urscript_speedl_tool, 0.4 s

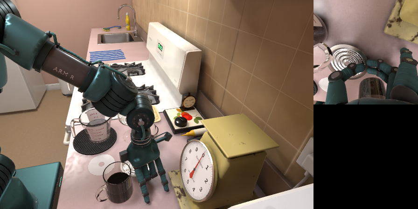R -44 533 401, 0 100 -1, 54 -1 -84, 2, tips 0 -11 127, 35 88 140, 12 10 130, -12 10 130, -35 87 141. Camera 1460, 0 54 84, 100 0 0

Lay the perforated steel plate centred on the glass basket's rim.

speedl(in_tool([-0.022, -0.072, -0.031, -0.01, 0.00, -0.55]), a=5)
rq_move(255)
set_thumb([0.000, 0.000, 0.000])
set_index([0.000, -0.004, 0.002])
set_middle([0.000, 0.000, 0.000])
set_ring([0.000, 0.000, 0.000])
set_little([0.000, -0.011, 0.007])
